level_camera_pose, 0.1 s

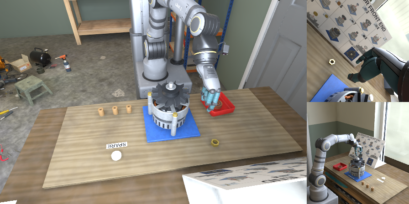R 152 358 393, -5 100 -2, 12 -2 -99, 23, tips 13 14 105, 13 64 105, 5 37 62. Base. Camera 527, -1 67 74, 100 1 0
R538590348495600498512498401023t500500500i500500500m500500500 B500500500

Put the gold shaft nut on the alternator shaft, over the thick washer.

R546603342498600499512499401022t500499500i500501500m500500501
